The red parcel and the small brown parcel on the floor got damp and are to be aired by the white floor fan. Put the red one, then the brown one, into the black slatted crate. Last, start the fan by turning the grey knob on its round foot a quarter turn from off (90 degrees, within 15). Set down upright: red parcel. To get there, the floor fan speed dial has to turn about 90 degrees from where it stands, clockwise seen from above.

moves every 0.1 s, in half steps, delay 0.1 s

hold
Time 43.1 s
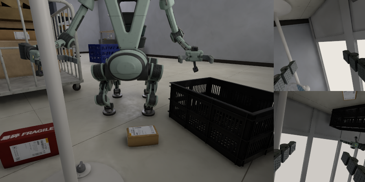C518 R429521407591519464537497593116e384498513 L568521424476509403597498475116e577490564

R500504500 L500504500
R500514500e500512500 L500512500e500512500
R500518500e500520500 L500518500e502520501
R500512500e499516502 L500514500e502514501
hold
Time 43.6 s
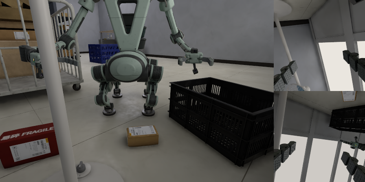C518 R429524407591519464537497593116e385500513 L568524424476509403597498475116e577492563

hold
E417500
hold
hold
hold
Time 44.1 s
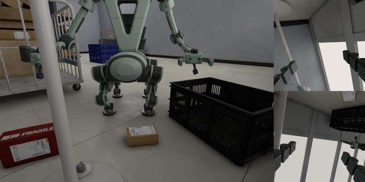C518 R429524407591519464537497593116e385501513 L568524424476509403597498475116e577493563

hold
hold
R498504498510510492500
R494508496521522483500
R488514494531532475500
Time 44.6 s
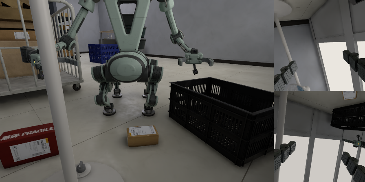C518 R429525407590517460542491590116e385501514 L568524424476509403597498475116e577493563

R486516492539538467500
R486520492541542463500
R484520493543542459500
R484522495543540457500
R482522493540540455500
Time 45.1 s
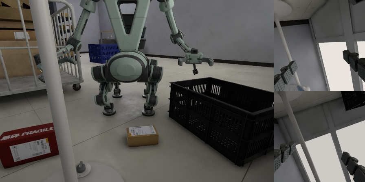C518 R425530405574509434558442557116e391505526 L568524424476509403597498475116e577493563

R482522493540538453500
R484522493540538451500
R484522495538538449500
R484524495536538449500
R484526495534536449500
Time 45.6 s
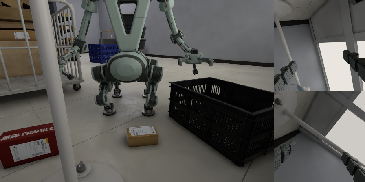C518 R420536403549509414533406508116e397506536 L568524424476509403597498475116e577493563

R484526495532536447500
R484526495532538445500
R484528495532538445500
R482528495530538447500
R482528495528538447500
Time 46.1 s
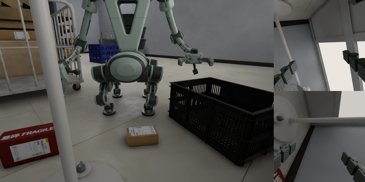C518 R415544401523520405477406475116e397506540 L568524424476509403597498475116e577493563

R484530495526540445500
R484532495524542445500
R484532497524542447500
R484534497524542447500
R484534495522544447500
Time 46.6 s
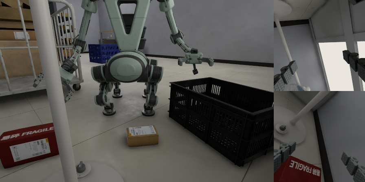C518 R410553400500537407423440476116e396506538 L568524424476509403597498475116e577493563

R484536495522546449500
R484536495522548451500
R484538497522550451500
R482538497522552453500e555522464
R482540499523554455500e559520456
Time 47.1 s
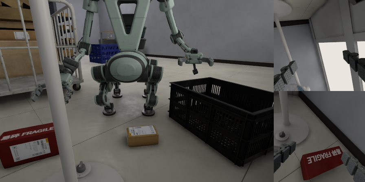C518 R406563399484560422401488511116e407511531 L568524424476509403597498475116e577493563

R484540497523556459500e566518446
R484540497525558463500e558510436
R484540499527558467500e529502425
R486540498527560471500e505494418
R486540498529560477500e499486408
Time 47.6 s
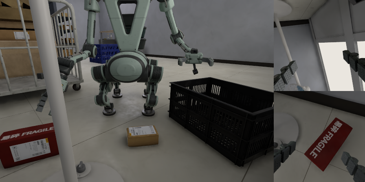C518 R401575398475583451423514563116e421514515 L568525424476509403597498475116e577493563

R484536499531556483500e503480402
R488526498528542491500e501478414
R492518500522526499500e502480434
R496508500512512502500
R500502500
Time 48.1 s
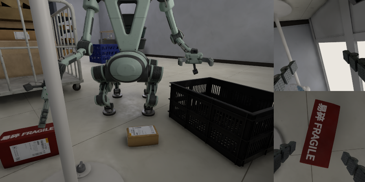C518 R398583398469594484456501590116e421509492 L568524424476509403597498475116e577493563

R500500500500500500500
hold
R498504498
R494522496
R488542494
R484560493
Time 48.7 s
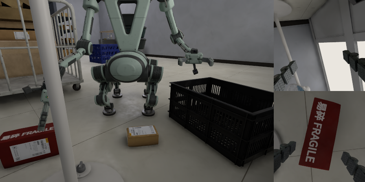C518 R397586397469594485457500590116e421509489 L568524424476509403597498475116e577493563

R482568489500500500500
R486558490
R490538494
R496520496
hold
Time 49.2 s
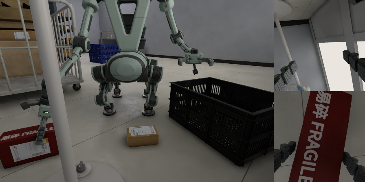C518 R393601395469594486457500590116e421504479 L568524424476509403597498475116e577493563

hold
R500500500500502500460
R500500502500502500460
R500500500500500500460
R500500500
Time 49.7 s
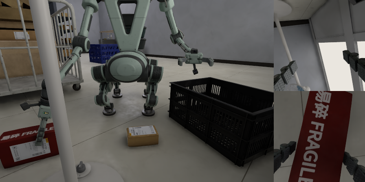C518 R393601395469594485458500591113e421503478 L568524424476509403597498475116e577493563

R500500500500500500460
R500500500500500500460
R498502502500500500490
R498502502500500500490
R498502502500500500490
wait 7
R500494500500490500500 L490498500506500506500
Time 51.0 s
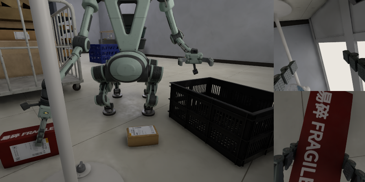C518 R393601395469594485457500590089e421503478 L568524424476509403597498475116e577493563

R502484500500478500500 L482498499514500512500
R506470498500468500500 L474496497523500515500
R508460498498462502500 L466496497529500521500
R514458504498456502500 L460496497533498525500
R522454507500454502500 L456496495535496527500
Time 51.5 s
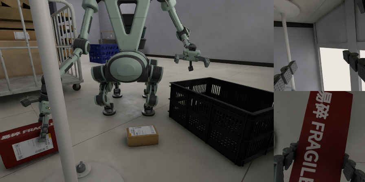C518 R395596395474594479437500578089e418507487 L562524423474521406596514477116e590485561

R528454507500456502500 L454496498537496525500
R534458509498456502500 L456496497537494525500
R538460513498454500500 L456496497537492525500
R543458515498454500500e465500537 L456496497537492523500e547466416
R547456516498456500500e465498531 L456496497539490523500e535476419
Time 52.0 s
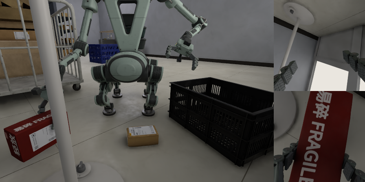C518 R403585399486594469409500542089e411510501 L549523422471546416590543493116e612471542

R553458518500456500500 L456496497539488523500
R557458518500454500500 L456494497539488521500
R559456518498454500500 L456494499539486521500
R559456520498456500500 L458494499537484519500
R561454520498456500500 L456494497537484519500
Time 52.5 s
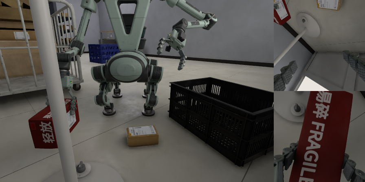C518 R418574404500594467400500499089e402509508 L537522422469568433578558524116e616470521

R563452522498454500500 L454494498539484517500
R563452522498454498500 L456496497539482517500
R565452522498456498500 L456496497539480515500e450554442
R567450522500456500500 L456494499538480513500e444552440
R571450522500454498500 L456494499538480511500
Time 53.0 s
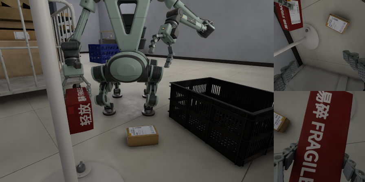C518 R436562411515594470411500455089e396507509 L524520421467584456561554558116e606484505

R569450522498454498500 L456494497538478509500
R569450524498456498500 L456492497538478507500
R571448524498456498500 L456494499538478507500
R573448524500454498500 L456494497536476505500
R573448524500454498500 L456494497536476503500
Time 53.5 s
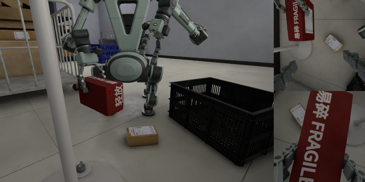C518 R455549418526594479439500421089e394504502 L512519421466593483541531586116e589493487

R569450524498458496500 L460494499534478503500e450502448
R563454522498460496500 L466494499530482501500e470490453
R549464518500468498500 L474496499522486499500e483486461
R534474511500480498500 L482496499514490500500e489488474
R518486505500490498500 L492498500508496500500e496494488
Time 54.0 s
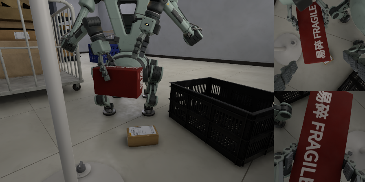C518 R473537425532594492475500403089e399503491 L502517420467594505523503597116e577493473

R506492502 L498498500
hold
hold
L494516502e510496502
L484532505e514492500
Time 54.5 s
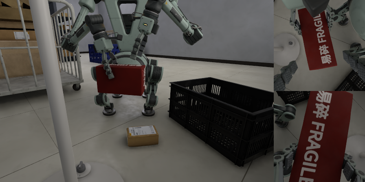C518 R475536426533594493479500402089e400503489 L501517420467594508521500598116e577492471

L478544505e502502504
R500496500498500496500 L472552507
L472554507
R498496500500500498500 L476548505500498502500
L480538505
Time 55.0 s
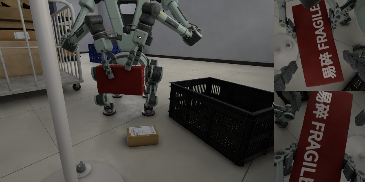C518 R475536426534594493479500402089e399503490 L494529422467594508521499598116e576494472

R500496498 L484526505
L494512502
hold
L500500500
L500500500500500500460
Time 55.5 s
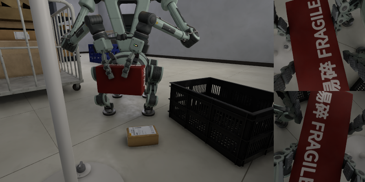C518 R475536426534594493479500402089e399503490 L491536422466594508520499598116e574496474

L500500500500500500460
L500500500500500500460
L500500500498500500460
L500498500500500500460
L500498500500500500460
L500500500500500500490
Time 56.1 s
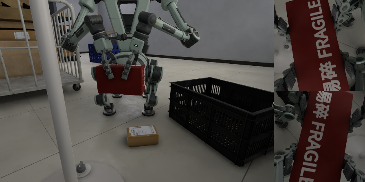C518 R475536426534594493479500402089e399503490 L491536423466594507520500598089e574496474

L500500500500500500490
L500500500500500500490
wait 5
R500500500500500500527
hold
hold
hold
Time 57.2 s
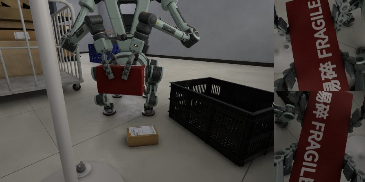C518 R475536426533594493479500402089e399503490 L491536422466594507520500598089e574496474

hold
hold
hold
hold
R494490502
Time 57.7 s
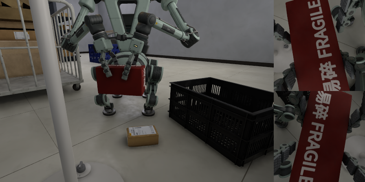C518 R475536425534594493479500402116e399503490 L491536423467594507520500598089e573496474

R484472505
R466454505498500502500 L512494498500498502500
R446442506 L534496495500490502500
R428458506496500506500 L560496492500484500500
R414492503492502510500 L584494489502482500500
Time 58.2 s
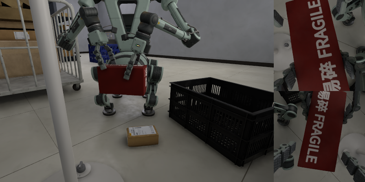C518 R468526427533594492479499402116e394500490 L495536422466594506517500599089e576496475

R416528497488502512500e450486546 L598490491502482502500
R430556490488502514500 L604490495500482502500
R450564490490502512500 L606490498500486500500
R468552493490502510500 L606486502500490498500
R484532495 L606484506500492498500
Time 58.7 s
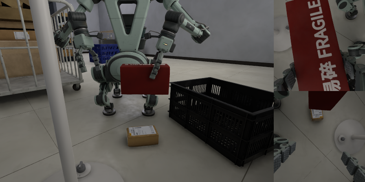C518 R448534425522596482478487403116e382496500 L521535420465594500500500600089e594489487

R494512498 L604486507500492500500
L604488509500488500500e550460550
L604488511500484500500e548456554
L604490511500480500500
L606492510500476500500
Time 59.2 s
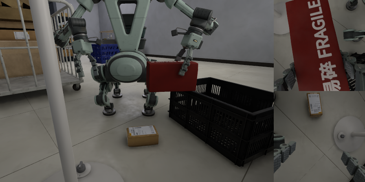C518 R446539425520596480478484404116e381496502 L551532423465594496489500599089e610477501

L604492511502474498500
L604492511502470498500
L604494513500468500500
L607494514500466500500
L604494513502466498500e513464542
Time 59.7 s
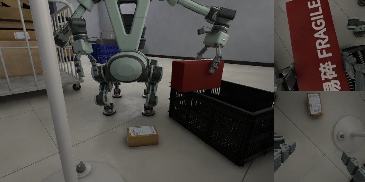C518 R446539425520596480478484404116e381496502 L580530426467594487463500593089e621460515

L600494511502466498500
L596498511500464500500
L594500511500462500500
L588502511500464500500
L580504509500464500500
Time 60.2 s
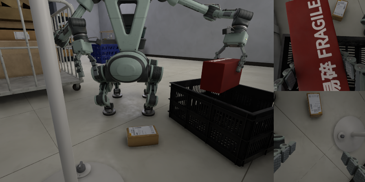C518 R446539425520596480478484404116e381496502 L608530429474594477433500574089e622457527

L570510510500464500500
L556514506500466500500
L538514505500470500500
L520512501500478498500e496504508
L508508500498488500500e498502504
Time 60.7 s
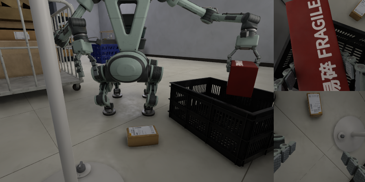C518 R446539425520596480478484404116e381496502 L625534431483594471412499548089e620461531

L502502500498494500500
hold
hold
L500494500498502502500
hold
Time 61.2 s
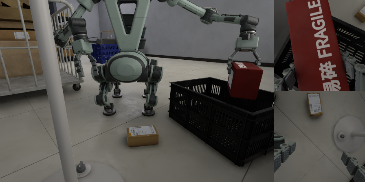C518 R446539425520596480478484404116e381496502 L626536431486594470410500543089e620461532

hold
L500516500
L500538500
L502560502
L502572500
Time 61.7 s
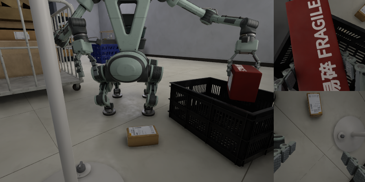C518 R446539425520596480478484404116e381496502 L627540431485594470410500543089e619462531

L500584500
L500588500
L502590502
L502590502
L502588502
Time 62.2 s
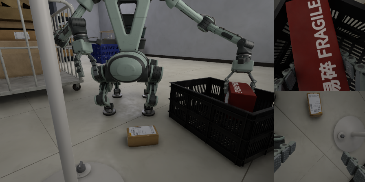C518 R446539425520596480478484404116e381496502 L627565431485594470410499543089e613475525

L502588502
L502586502
L500582502
L500564500
L502548500
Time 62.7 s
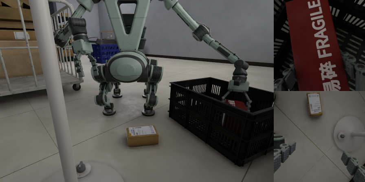C518 R446539425520596480478484404116e381496502 L627590432484594470410499544089e603489515

L504532500
L500526502500498498519
L500512500
hold
hold
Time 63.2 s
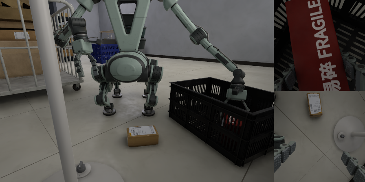C518 R446539425520596480478484404116e381496502 L627600431486594469410500543090e598493508

hold
hold
hold
hold
L500478500
L498452500500502500500
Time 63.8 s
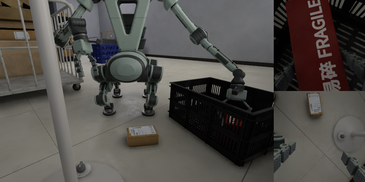C518 R446539425520596480478484404116e381496502 L628600432486594469410500543108e598493508

L494426500500504500500
L486410498500506502500
L474402495502510500500
L460404495502516500500
L446412492502522500500
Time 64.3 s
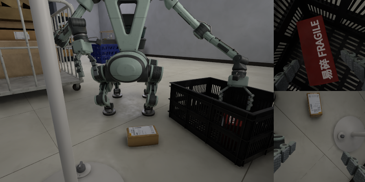C518 R446539425520596480478484404116e381496502 L624579431486594470412501547108e608483521

L434422490504526500500e532454505
L422434489504530500500
L412446487502536502508
L405460485502538502500
L401468483502536502500
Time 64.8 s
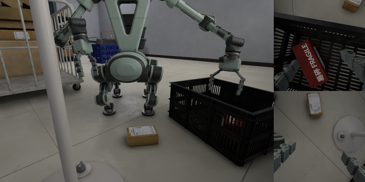C518 R446539425520596480478484404116e381496502 L605559428480595477427501568108e615472523

L399480485502536502500
L397492485502534502500
L396504487500530504500
L396512487500528504500
L400522489500526502500
